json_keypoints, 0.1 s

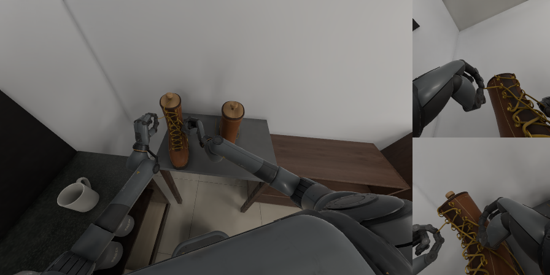R 629 -38 150, 52 85 -8, 84 -50 23, 0, tips 17 39 108, 24 50 109, 6 44 66, -13 41 59. L 643 71 216, 79 -61 2, -10 -17 -98, 0, tips 17 -40 107, 24 -50 109, 6 -45 66, -13 -42 58. Base. Camera 125 -21 630, 62 -17 -76, -27 -96 0
{"right": {"points": [565.9, -139.6, 159.1, 620.5, -32.9, 147.6, 637.2, -42.8, 152.1], "thumb": [17.2, 38.6, 107.6], "index": [24.2, 50.2, 109.1], "middle": [5.6, 44.1, 66.4], "ring": [-13.4, 41.2, 59.4]}, "left": {"points": [548.3, 144.0, 213.0, 642.4, 69.2, 205.9, 644.4, 72.6, 225.5], "thumb": [16.7, -39.9, 107.4], "index": [24.2, -50.0, 108.8], "middle": [5.6, -44.9, 65.6], "ring": [-13.5, -42.1, 57.8]}, "base": [0.0, 0.0, 0.000]}

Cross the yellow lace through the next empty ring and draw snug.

{"right": {"points": [565.5, -141.5, 158.9, 620.1, -34.8, 147.4, 636.9, -44.8, 151.9], "thumb": [18.1, 41.7, 106.4], "index": [24.2, 47.0, 107.0], "middle": [5.6, 44.1, 67.6], "ring": [-13.4, 41.2, 59.8]}, "left": {"points": [548.4, 144.2, 212.9, 642.5, 69.4, 205.8, 644.6, 72.8, 225.4], "thumb": [17.6, -43.5, 105.7], "index": [24.3, -46.0, 106.4], "middle": [5.6, -44.4, 65.9], "ring": [-13.3, -42.4, 58.4]}}
